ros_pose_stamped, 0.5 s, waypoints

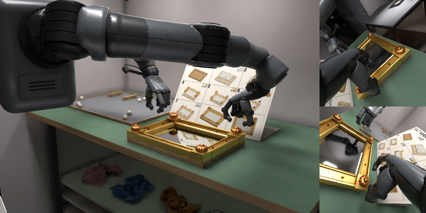R 671 -153 74, -1 1 -100, 2 100 1, 28, tips 17 16 108, 27 77 109, 6 44 75, -13 40 66. L 499 95 85, -2 -3 -100, -7 100 -3, 28, tips 17 -16 108, 27 -77 109, 6 -44 75, -13 -40 67. Base. Camera -112 -860 393, 53 81 -25, 84 -55 1
right_pose: {position: {x: 0.6710, y: -0.1533, z: 0.0745}, orientation: {x: -0.011, y: -1.000, z: -0.007, w: 0.005}}
right_gripper: {position: 0.0281}
right_thumb: {thumb_x: 0.0173, thumb_y: 0.0157, thumb_z: 0.1076}
right_index: {index_x: 0.0267, index_y: 0.0769, index_z: 0.1088}
right_middle: {middle_x: 0.0056, middle_y: 0.0438, middle_z: 0.0749}
right_ring: {ring_x: -0.0131, ring_y: 0.0404, ring_z: 0.0664}
left_pose: {position: {x: 0.4985, y: 0.0951, z: 0.0854}, orientation: {x: 0.034, y: -0.999, z: 0.014, w: 0.012}}
left_gripper: {position: 0.0281}
left_thumb: {thumb_x: 0.0169, thumb_y: -0.0159, thumb_z: 0.1076}
left_index: {index_x: 0.0267, index_y: -0.0770, index_z: 0.1090}
left_middle: {middle_x: 0.0056, middle_y: -0.0439, middle_z: 0.0746}
left_ring: {ring_x: -0.0131, ring_y: -0.0403, ring_z: 0.0668}
base: {forward: 0.0000, left: 0.0000, turn_left: 0.000}

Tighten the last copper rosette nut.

right_pose: {position: {x: 0.6714, y: -0.1539, z: 0.0738}, orientation: {x: -0.011, y: -1.000, z: -0.007, w: 0.004}}
right_gripper: {position: 0.0284}
right_thumb: {thumb_x: 0.0175, thumb_y: 0.0162, thumb_z: 0.1075}
right_middle: {middle_x: 0.0056, middle_y: 0.0437, middle_z: 0.0742}
right_ring: {ring_x: -0.0133, ring_y: 0.0404, ring_z: 0.0659}
left_pose: {position: {x: 0.5240, y: 0.1028, z: 0.0838}, orientation: {x: 0.295, y: -0.955, z: 0.011, w: 0.006}}
left_gripper: {position: 0.0284}
left_thumb: {thumb_x: 0.0170, thumb_y: -0.0157, thumb_z: 0.1076}
left_index: {index_x: 0.0264, index_y: -0.0771, index_z: 0.1093}
left_middle: {middle_x: 0.0056, middle_y: -0.0442, middle_z: 0.0743}
left_ring: {ring_x: -0.0133, ring_y: -0.0403, ring_z: 0.0662}
